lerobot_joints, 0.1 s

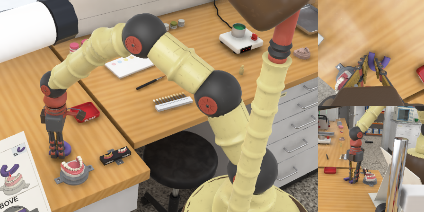R joints -7 35 23 81 0 41 -29, 671 84 23, -1 0 -100, 59 -81 0, 20. Torso joints 281. Base. Camera -288 929 1288, 43 -64 -64, -79 -61 8
{"j1.pos": -7.3, "j2.pos": 34.8, "j3.pos": 23.2, "j4.pos": 81.1, "j5.pos": 0.1, "j6.pos": 40.9, "j7.pos": -28.7, "grip.pos": 15, "t1.pos": 281.5, "forward.pos": 0.0, "left.pos": 0.0, "turn_left.pos": 0.0}

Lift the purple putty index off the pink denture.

{"j1.pos": -7.3, "j2.pos": 34.9, "j3.pos": 23.3, "j4.pos": 81.1, "j5.pos": 0.1, "j6.pos": 40.8, "j7.pos": -28.6, "grip.pos": 24, "t1.pos": 281.4, "forward.pos": -0.1, "left.pos": 0.0, "turn_left.pos": 0.0}
